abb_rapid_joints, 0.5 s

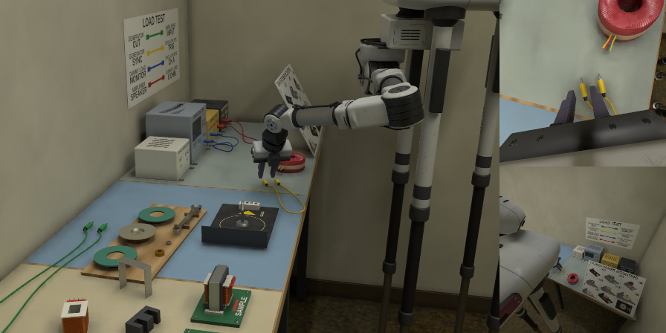R joints -96 90 107 132 -98 -56 44, 569 80 42, 14 -45 -88, -95 -30 0, 28. Torso joints 673. Base. Camera 515 1757 640, 6 -94 -33, -100 -7 1
MoveAbsJ [-95.9,90.3,106.7,131.6,-98.1,-55.5,43.6], vmax, fine, tool0;
g_MoveTo 27.6;
Set_torso [672.7];
Set_base [0.0,0.0,0.0];

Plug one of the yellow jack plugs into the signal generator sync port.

MoveAbsJ [-94.4,88.9,110.6,130.6,-94.4,-53.0,42.8], vmax, fine, tool0;
Set_base [0.0,0.1,0.0];
